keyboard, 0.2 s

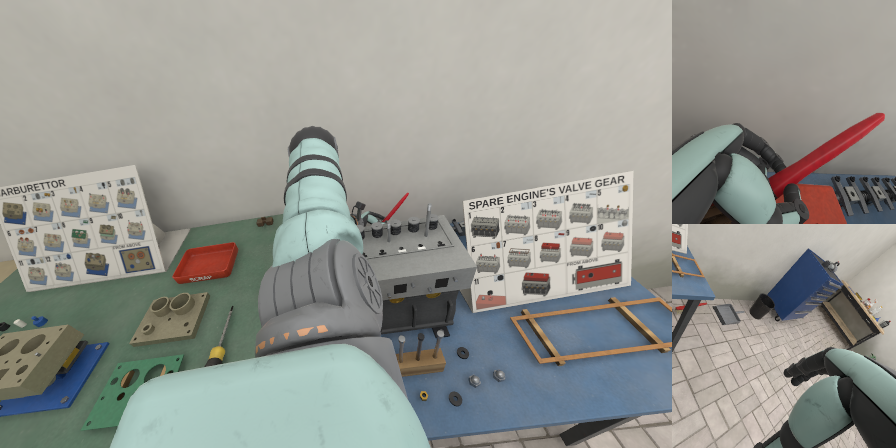R 444 290 -336, 0 100 0, 92 0 39, 81, tips 13 -10 103, 18 89 104, 3 90 105. L 95 547 636, 93 36 -5, 7 -29 -95, 4, tips 16 -27 90, 16 -49 91, 5 -38 52. Base. Head 80 39. Camera 1364, -9 64 76, 99 14 0

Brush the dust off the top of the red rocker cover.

L> d22 f1 w11 i1 q2 x4
